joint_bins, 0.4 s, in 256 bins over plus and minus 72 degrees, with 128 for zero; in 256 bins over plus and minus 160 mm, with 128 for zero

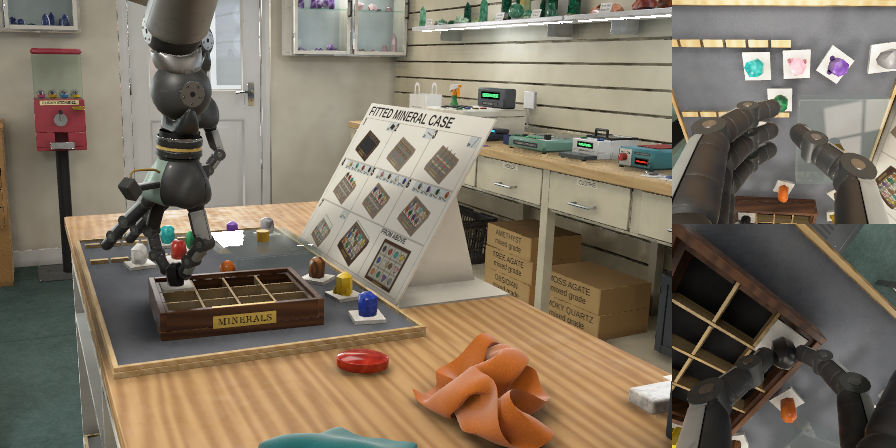R joints 107 8 -115 111 -58 10 63, 407 25 72, -5 7 -100, -63 77 9, 18, tips 0 -18 145, 23 103 129, 0 17 148, -23 103 129. L joints 123 54 -129 108 -73 15 -44, 500 342 142, -1 0 -100, 100 -7 -1, 10, tips 0 15 145, 23 -13 146, 0 -13 147, -23 -13 147. Torso joints 780. Base. Camera 230 -982 345, 37 90 -21, 93 -38 1

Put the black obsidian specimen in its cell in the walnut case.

125 127 126 127 129 126 127 5 128 128 128 128 128 128 128 128 128 128 128 128 128 128 128 128 128 128 128 19 128 128 128 128 128 128 128 128 128 128 128 128 128 128 128 128
